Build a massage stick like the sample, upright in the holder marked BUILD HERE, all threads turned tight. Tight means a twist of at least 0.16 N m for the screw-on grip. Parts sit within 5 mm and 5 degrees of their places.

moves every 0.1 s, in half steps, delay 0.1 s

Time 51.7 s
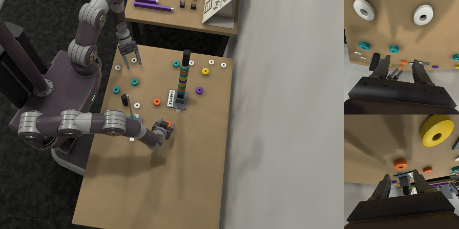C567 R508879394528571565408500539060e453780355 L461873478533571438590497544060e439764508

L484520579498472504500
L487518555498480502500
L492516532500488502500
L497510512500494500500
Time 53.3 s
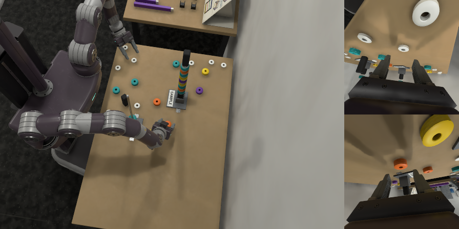C567 R508879394528571565408500539060e453780355 L458879497545571445577500563060e428771515

L504510492
L507520488
L507528486
L507530488
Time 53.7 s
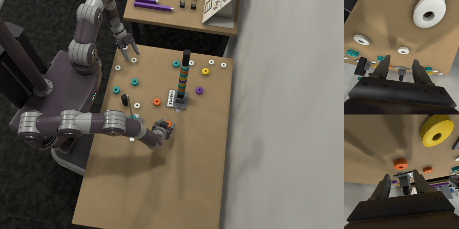C567 R508879394528571565408500539060e453780355 L459882495545570445577500563060e429773515

L504524494
L500516496
L498508498
hold
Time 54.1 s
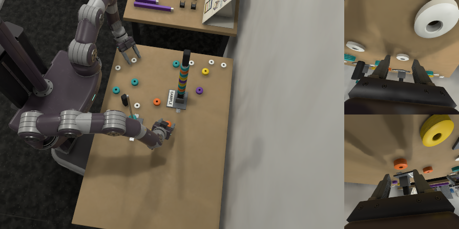C567 R508879394528571565408500539060e453780355 L460888494545570445577500563060e430779516

hold
L498498500500500500460
hold
hold
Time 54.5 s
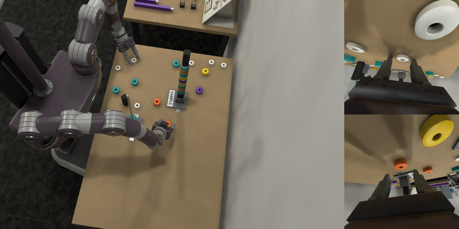C567 R508879394528571565408500539060e453780355 L460888494545570445577500563033e430779516

hold
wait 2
L498484496
L500466492500502500500
L501446480500508500500
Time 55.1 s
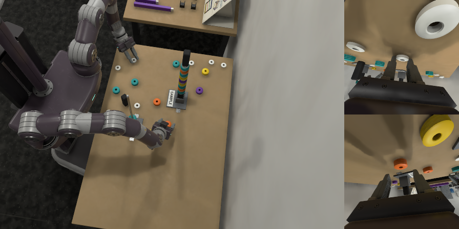C567 R508879394528571565408500539060e453780355 L460888494545571445577500563030e430778515

L504428466500512498500
L507418452498516498500
L509414440498520498500
L510416434498524498500
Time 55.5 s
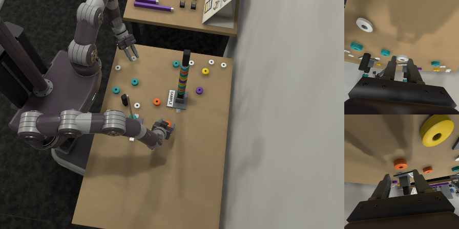C567 R508879394528571565408500539060e453780355 L461873487541571442582499557030e433764511

L510418430498526496500
L510418428498526496500
L508418430498526498500
L508418430498528498500e514434423
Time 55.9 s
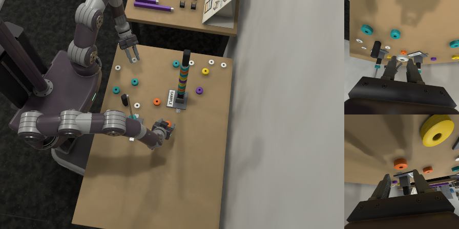C567 R508879394528571565408500539060e453780355 L463857474532571437590498544030e440747499

L510418430498530498500e511436416
L510418430498530500500e507438416
L510418432498530500500e502442418
L508420432498532498500e494448420
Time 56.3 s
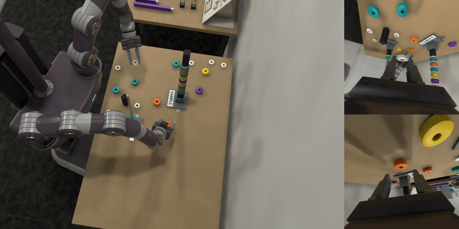C567 R508879394528571565408500539060e453780356 L466838457517571431598497522030e442732480

R498498500e498500500 L508418432498532498500e490452421
L508420430498532500500
L506422428500532500500
L504424426500532500500
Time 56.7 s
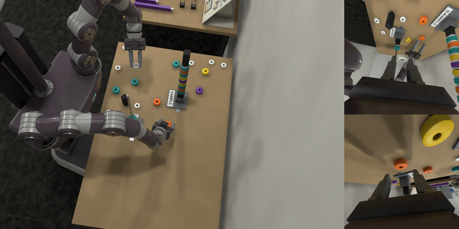C567 R508879394528571565408500539060e453781356 L468821443501571430600497498030e439721463

L502426424498532502500
L502428422498530502500
L500430422498530500500
L496432420498532502500
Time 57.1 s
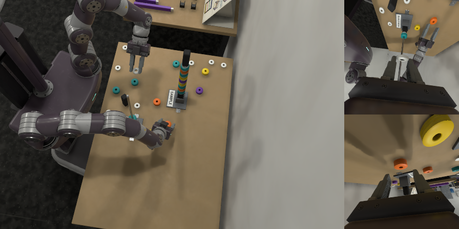C567 R508879394528571565408500539060e453781356 L469805426484572432597498475030e433715449

L495436416498530502500
L491440413498528502500
L485446411498526502500
L477460415498522502500
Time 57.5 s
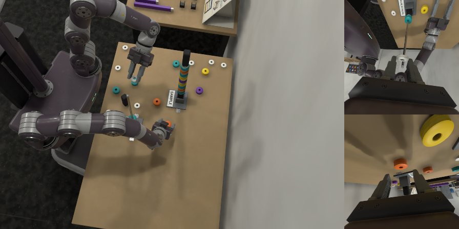C567 R508879394528571565408500539060e453781356 L468792408468572438589499454030e429713442

L472474420498516502500
L473488440
L478498461498504500500
L487500481
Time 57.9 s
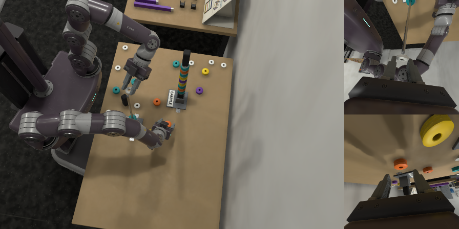C567 R508879394528571565408500539060e453781356 L463786392460571442582500443030e428713438

hold
hold
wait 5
L496500500
hold
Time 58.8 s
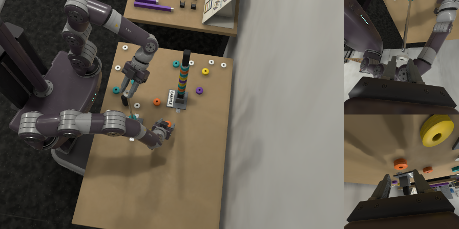C567 R508879394528571565408500539060e453781356 L462786390459571442582500442030e427713438

hold
hold
R500504504 L498506500
R500510508 L496514500
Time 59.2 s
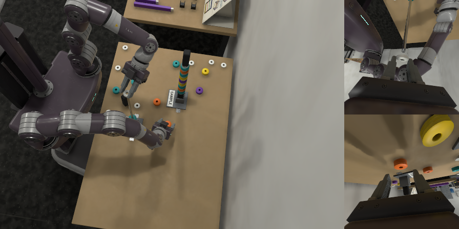C567 R508879395528571565408500539060e453781356 L462787390459571442582500442030e427713438

R501520510 L496514500
R503528512 L498512500
R501530512 L498510500
R502526508 L498508500
